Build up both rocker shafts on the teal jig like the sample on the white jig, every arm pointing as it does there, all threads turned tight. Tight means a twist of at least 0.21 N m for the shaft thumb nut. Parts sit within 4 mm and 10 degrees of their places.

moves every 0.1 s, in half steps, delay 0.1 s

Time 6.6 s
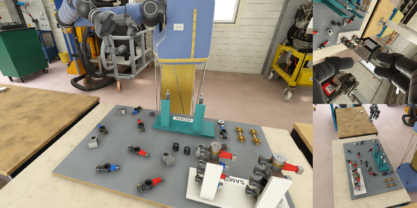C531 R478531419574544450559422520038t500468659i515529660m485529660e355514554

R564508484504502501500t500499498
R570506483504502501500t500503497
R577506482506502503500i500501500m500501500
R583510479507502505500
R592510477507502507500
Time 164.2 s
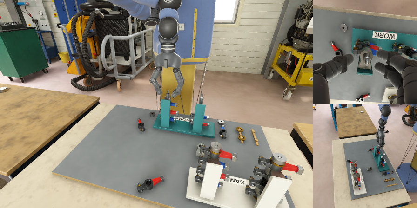C531 R515581419500600497597499477052t500462676i515536678m485536678e420461460

R482424499502462500500m500518500e496430542
R472454497502444500500e491448539
R464482495502430502500i500503500e473494523
R458510494500420502500
R456530494500414500500
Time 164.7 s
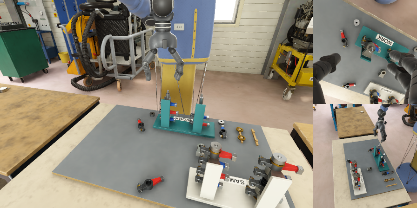C531 R509565418501600498598500519102t500437676i515562678m485561678e417448469

R458544496502416500500e477522506
R458554496502414502500e483520503
R460564497500414502500e484526499
R460574497500416502500e483534495
R458588496500416502500e486540489
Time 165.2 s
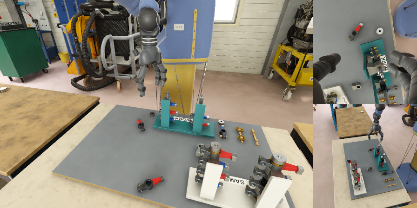C531 R496579416501600501553499585102t500437676i515562678m485561678e411453471

R458602496500416502500e488546486
R466602498498430500500e491550484
R475598501498448500500
R486578501498468502500e491558482
R496552501498486502500e484564489
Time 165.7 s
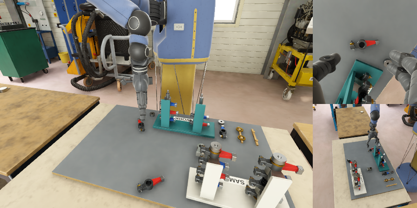C531 R486606414500600502486498599102t500437676i515562678m485561678e409465466

R500524502e487544495
hold
hold
R504496503500500500500
R502500502
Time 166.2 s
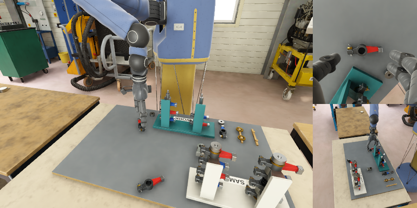C531 R485614414500600501480499598102t500437676i515562678m485561678e407473465

R502520500e491536496
R502540500500502500500e483562495
R500544502e483572495
R500536502e482564499
R502518502e490538500
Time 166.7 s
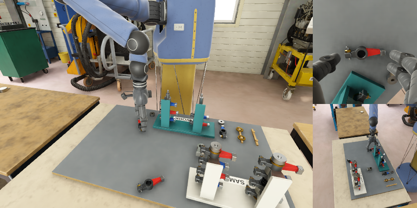C531 R485621414500600501480499598102t500437676i515562678m485561678e405484464

R504504503e494516501
hold
hold
Rt500507500i500496500m500496500
Rt500514500i500489500m500488500
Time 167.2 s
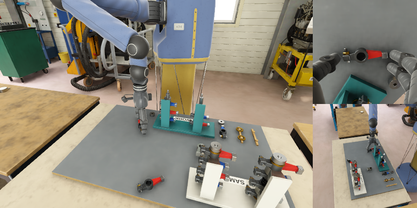C531 R485624414500600501480499598102t500437676i515562678m485561678e404488463

Ri500489500
R502496502t500502500i500489500m500489500
Ri500497500m500501500
Rt500506500i500492500m500498500
Rt500513499i500490499m500495499
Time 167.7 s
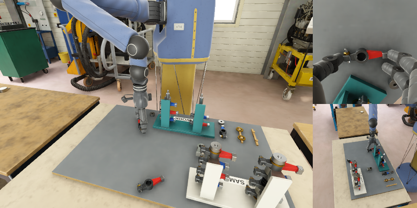C531 R485624414500600501480499598087t500443677i515556678m485549678e404488464

hold
Rt500517499i500484499m500490499
Rt500516499i500481499m500492500
Ri500479499m500493500
R502492502
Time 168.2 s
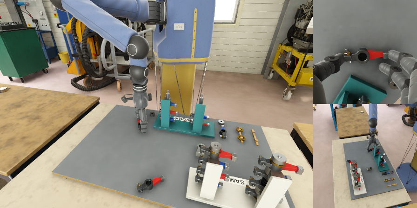C531 R485624414500600501480499598079t500447676i515557678m485541677e404488464

R502476502
R504454501500502500500
R506430501500508500500
R510408502500518500500e497456516
R518394503500532500500
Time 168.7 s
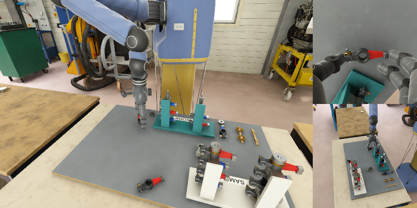C531 R485615414500600501483499599077t500448677i515558678m485538677e403484466

R526384501500548502500
R533384500500562502500e511452506
R538390503502572500500e516452503
R542398504502578500500e516460499
R542408502500580500500e519468495
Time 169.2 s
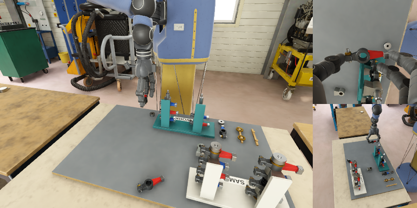C531 R492586414500600500532499595077t500448677i515558678m485538677e404470469

R540422502500580500500e520474494
R540432503502578500500e522470494
R542440504502580500500e536436501
R542450504500580500500e551402512
R542460504500578500500e543420510
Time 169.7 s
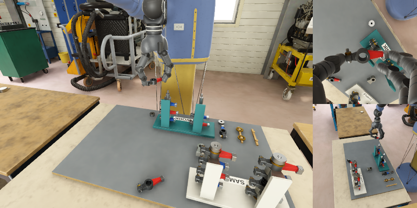C531 R503566415501600501589499545077t500448677i515558678m485538677e412457468

R540472505500578498500e529468497
R536494503500576498500e517506483
R532512502500570500500e513522476
R528538503500556500500e511534472
R524556504500540500500e508540471
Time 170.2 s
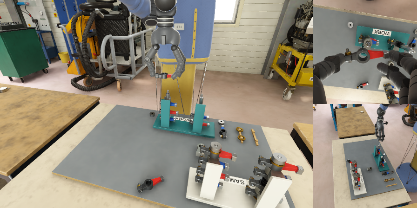C531 R513562415501600500597499475077t500448677i515558678m485538677e421448467

R516556503500524500500e502538476
R507542503e499530484
R501522504500502498500e493520495
hold
R502496502498500500500
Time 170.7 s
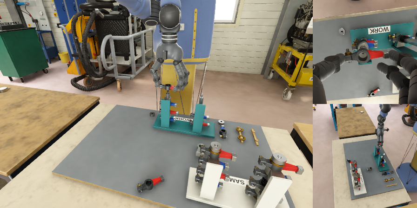C531 R516575416501600500589499455077t500448677i515558678m485538677e423455461

hold
hold
R504506503500496500500
R504516503502492498500
R504520503502492498500
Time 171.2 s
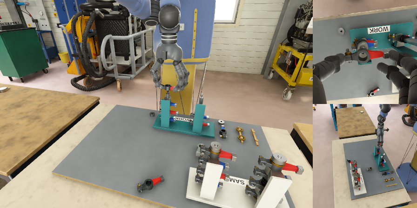C531 R516575416501600499590499456077t500448677i515558678m485538677e423456461

R502518502
R502514502
R502512502
R504514503
R504516503
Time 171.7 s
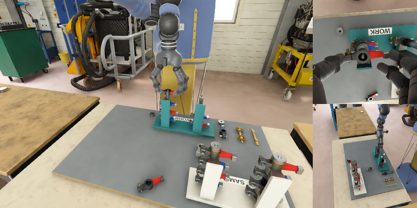C531 R516581416502600501591499459077t500448677i515558678m485538677e422459459

R502516502
R502514502
R502506502
hold
hold
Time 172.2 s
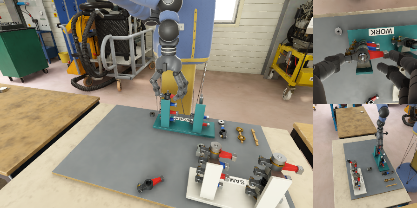C531 R516586416502600501591499459077t500448677i515558678m485538677e422462458

R504500503t500511499i500484499
Rt500504500i500494500
R502498502t500499500i500501500m500501500
Rt500498500i500502500m500503500
Rt500497500i500503500m500504500
Rt500496500i500504500m500505500
Rt500492500i500508500m500516500
Rt500495500i500505500m500518501
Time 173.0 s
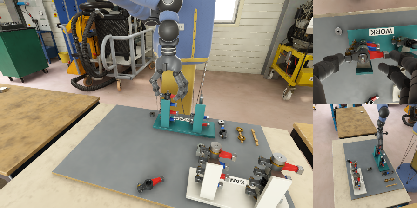C531 R516586416502600501591499459084t500444677i515561678m485541677e422463458

Ri500501500
Ri500496500
R502494500i500494500e500496502
R502482500i500494500e499488506
R504464503
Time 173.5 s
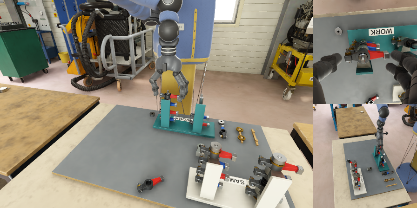C531 R516586416502600501591499459098t500440677i515563678m485558678e423462458

R504450503
R502446502
R502452502
R502464502
R502480500
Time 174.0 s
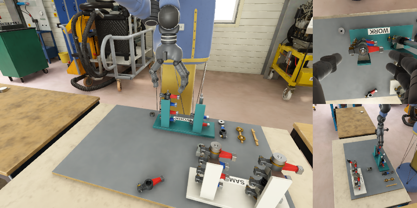C531 R516574416502600500591498459097t500440677i515559678m485559678e422456461

hold
R504498503
hold
hold
hold
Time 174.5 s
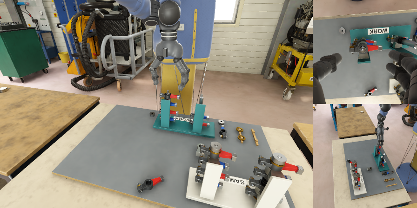C531 R516572416502600501591499459097t500440677i515559678m485559678e422455462

Rt500498500i500501500m500502500
Rt500490502i500509501m500510501
Rt500479503i500517502m500518502
Rt500475501i500527500m500527500
Rt500481499i500519500m500519500
Ri500513498m500514498
Rt500492498i500506499
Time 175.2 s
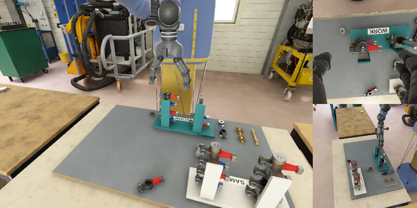C531 R516572416502600501591499459148t500414678i515584679m485585679e422455462

Rt500495498
Rt500497499
R506486501500496500500t500509500i500491500m500492500e504490503
R514468501500486500500t500513500i500488500m500488500
R533462498498468500500t500512500i500489500
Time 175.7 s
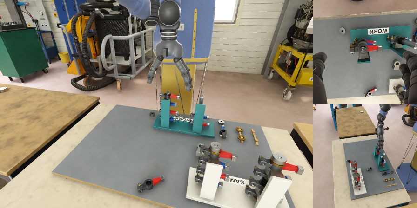C531 R516571416502600501592499461152t500409677i515588678m485588678e422454462

R552474494500446502500t500509499i500490499m500490499
R567488490500430502500t500507500i500489500m500490500e564478471
R576502488500420500500t500506500i500489500m500489500e569482470
R579510491500416500500t500506500i500488500m500488500e573488467
R579516491498416500500t500507500i500489500m500489500e575494467
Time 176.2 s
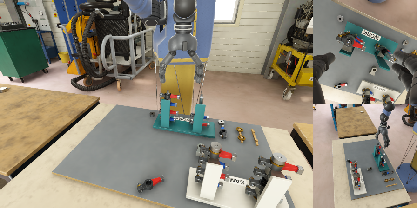C531 R531566413501600501599499513122t500426677i515570678m485570678e437447457

R579522491498416500500t500507500i500489500m500489500e575496467
R577526490498416500500t500508500i500488500m500488500e577500470
R579528491498414500500t500508500i500488500m500489500e579502472
R577532490498416500500t500509500i500488497m500488498e578504474
R577536490498416500500t500509500i500488491m500488492e580506474
